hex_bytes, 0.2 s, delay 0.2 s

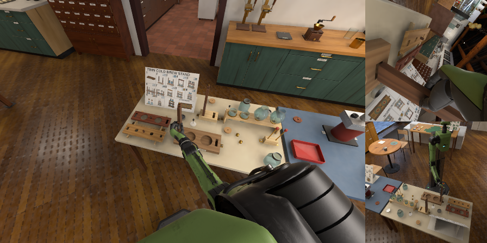R -19 707 528, 22 11 97, -97 2 22, 11, tips 16 37 125, 22 63 127, 5 62 126, -10 40 66. Base. Head -25 52. Camera 856, 0 79 61, 100 0 0

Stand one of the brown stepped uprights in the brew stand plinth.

8157FE800800800800FFF800800800800800800800800800800800800800800800800800
